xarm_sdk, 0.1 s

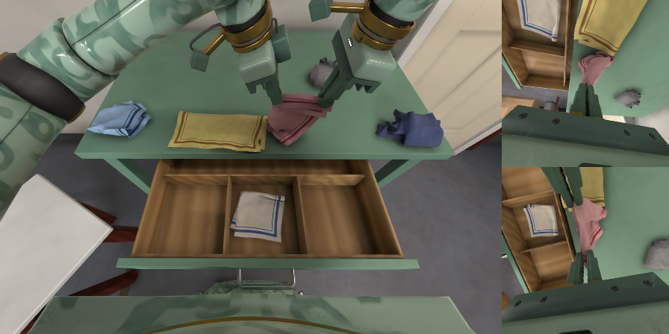R 515 -146 929, 10 19 -98, 99 0 10, 8. L 518 -49 933, 10 -38 -92, 99 0 10, 3. Base. Head 0 60. Camera 212 0 1186, 50 0 -87, 0 -100 0
right.set_servo_cartesian([514.9, -145.5, 929.4, 174.0, -10.9, 91.2])
right.set_gripper_position(63)
left.set_servo_cartesian([518.3, -48.8, 933.1, 173.6, 22.5, 87.7])
left.set_gripper_position(22)
base.move(0.0, 0.0, 0.0)
head.move(0.1, 60.0)

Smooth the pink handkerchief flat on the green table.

right.set_servo_cartesian([496.0, -144.7, 904.7, 171.5, -10.9, 91.7])
right.set_gripper_position(34)
left.set_servo_cartesian([499.4, -47.9, 908.4, 171.0, 22.4, 86.7])
left.set_gripper_position(0)
